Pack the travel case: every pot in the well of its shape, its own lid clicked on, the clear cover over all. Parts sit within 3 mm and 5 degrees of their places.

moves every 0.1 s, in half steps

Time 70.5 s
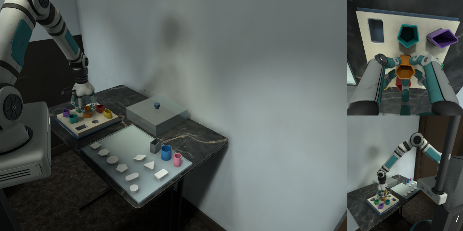C531 R393658522500600500505500600039t500473647i527492647m516523646r484523647l474492646e391522451

R499508499
R501508499
R501508499
R500508497
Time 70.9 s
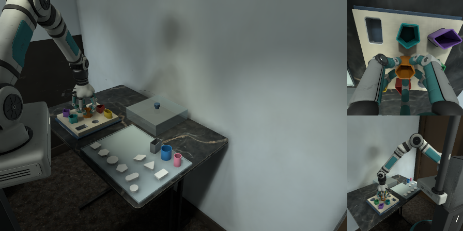C531 R393660522500600500505500600039t500473647i527492647m516523646r484523647l474492646e391523452

R500508497
R500510497
R500508497
Ri484506493m492489495r510487493l514504494
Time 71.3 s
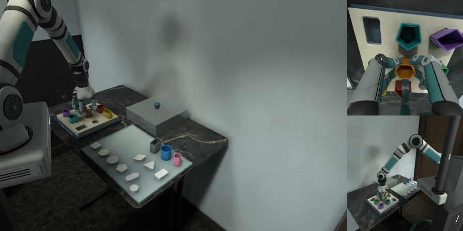C531 R393662522500600500505500600039t500473647i527492647m516523646r484523647l474492646e391524453

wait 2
R499500499t500505498i492503497m496494498r505493497l507502498
Rt500499500i500499500m500499500r500499500l501500500
Rm501500500r500501500l499500500
R500502497500502500500i501500500m501501500r500501500
Rt500500499l499500499
R500496497t500499500i501500500r499501500
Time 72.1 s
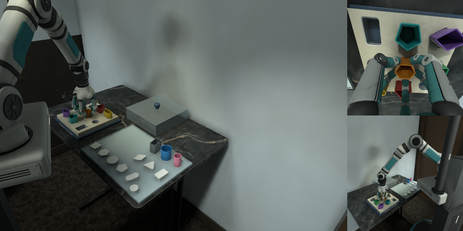C531 R393662522500600500506500600043t500471647i529491647m518525647r483524647l472492647e391524453

R499476499t500495500i504499499m503504499r497504499l495498499
R501456496t500495500i504498499l496498500
R517450486500502500500t500497500m502503500r498502500
R535456473500504500500i501499500m500500501
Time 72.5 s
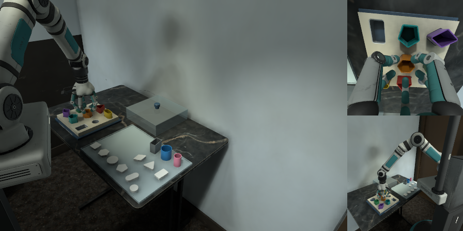C531 R395655521500600500507500600052t500466647i532490646m520528646r481528646l469490646e391520449

R559468457500506500500m500499500
R576480445500508500500t500502500i499500500m499499500r500498500l501500500
R586490438500508500500t500505500i496501500m497496500r502496500l504501500
R588494435499508499500t500505500i496501500m497496500r503496500
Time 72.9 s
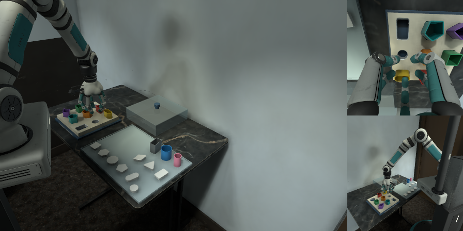C531 R410651511499600500512500599048t500468647i531490646m519526647r481526647l469490646e398513442

R590496434499508499500t500504500i496501500m497496500r503496500l504501500
R588496435500508500500t500502499i497501499m498497499r502497499l502500499
R587496434500510500500t500505498i493502497m495493497r505494497l507502497
R588496435499510499500t500500501i498501500m500499500r500499500l501500500
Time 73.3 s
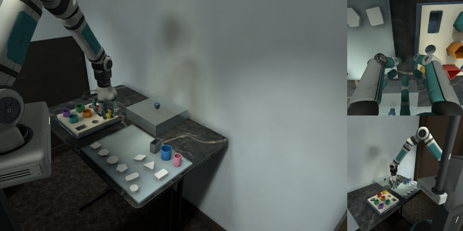C531 R429650497499600501518500598037t500473646i526491645m515521646r485521646l474492645e407509435

R588496435499508499500t500502500i498501500m498498499r502498499l502501500
R588496435500508497500t500498501i502499502m502503502r498502502l498499502
R587496434500508497500m501502501
R587494437499510499500
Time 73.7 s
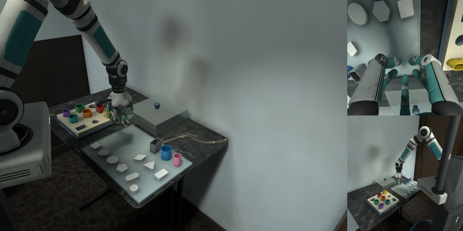C531 R448650484500600500524500597037t500473646i526491646m515522646r484521647l474491646e416507428

R588496435500510500500m501501500r499501500
R588496435500508500500
R587496434499508499500
R586496435499510499500
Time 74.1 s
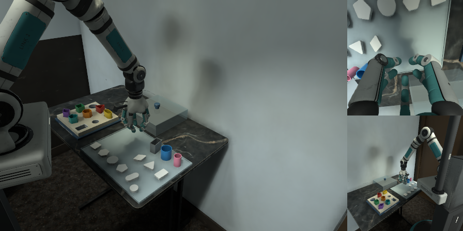C531 R467649470499600500531500595039t500473647i526491647m516522647r484522647l474491647e425508422

R587496437499510499500
R588496435500508497500
R588496435500508497500
R588496435500510500500
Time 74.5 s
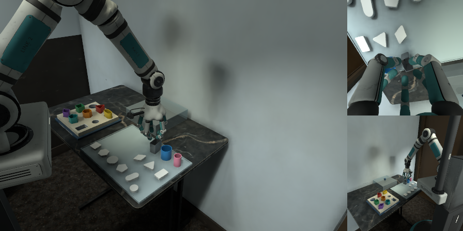C531 R486649457500600500537500593039t500473647i526491647m516523647r484522647l474491647e433509416

R586498435500510500500
R583498438499508499500
R573504445499506499500
R560512456499506499500
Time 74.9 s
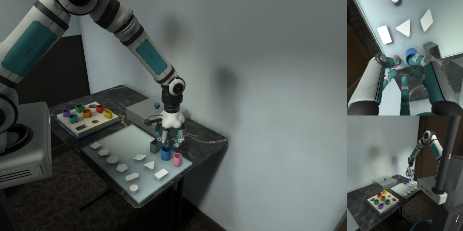C531 R504649444499600500542500591039t500473647i526491647m516523647r484522647l474491647e442513411

R541524467499506499500
R525530480
R511524489501502499500
R501516496
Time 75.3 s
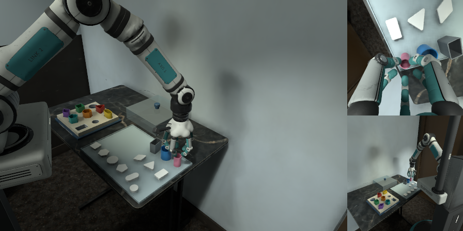C531 R511655440499600500545500589039t500473647i526491647m516523647r484522647l474491647e448518410

R499508499
hold
hold
hold
R499506499
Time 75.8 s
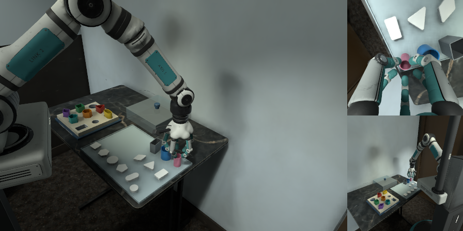C531 R511656440500600500545500589039t500473647i526491647m516523647r484522647l474491647e448519410

R499516499
R499526499
R499526499t500502500i498501500m499499500r501499500l502501500
R499520499t500505500i495502500m497496500r503496500l505502500
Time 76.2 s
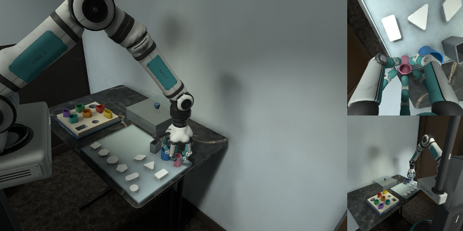C531 R511661440500600500545500589039t500473647i526491647m516522647r484522647l474491647e450522411

R499512499t500505500
R500506497t500505500i495502500m497496500r503496500l505502500
Rt500505500i495502500m497496500r503496500l505502500
Rt500501499i498501499m499499499r501499499l501500499
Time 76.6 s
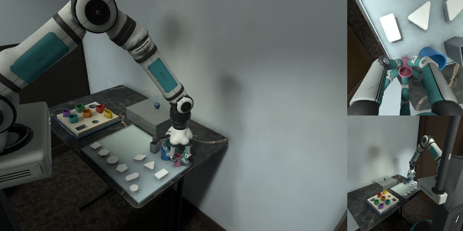C531 R511663440500600500545500589029t500478647i521493647m514519647r486519647l479493647e451523411

R499496499t500504497i493502496m496494496r504495496l506502496
R499476499t500508496i489503494m493490494r507490494l511503494
R497452497t500510496i486504493m492488493r509488493l514504493
R493434501t500509496
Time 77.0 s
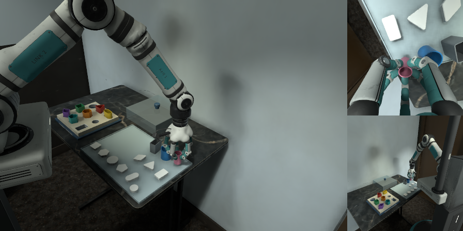C531 R511658440500600500545500589027t500479646i520493646m513518646r487517646l480493646e449520410

R485430507l512505494
R463440523r508490494
R441458537i487505493
R424476549
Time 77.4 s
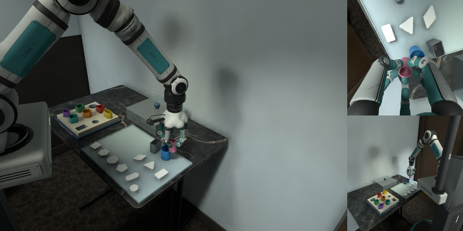C531 R503646445500600500545500589027t500479646i520493646m513518646r487518646l480494646e440511410

R416488555
R410496558
R407500558
R407500558
